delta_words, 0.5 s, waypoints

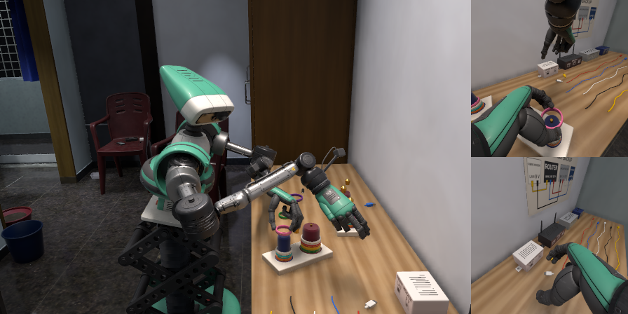R 310 538 924, 48 87 14, 28 0 -96, 65, tips 14 7 124, 24 86 126, 7 87 125, -10 40 66, -21 39 59. L 128 609 1059, -12 82 -56, -95 8 32, 43, tips 16 -17 124, 23 -72 125, 6 -79 126, -10 -42 57, -21 -41 52. Base. Camera 742, -1 33 94, 100 4 0

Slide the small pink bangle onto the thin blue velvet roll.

R right 0 open 1t500500501i500500500m500500500r500500499l500500500 L left 1 down 44 away 1 close 13t499494499i500499500m500507498r500500501l500500501 B500500500
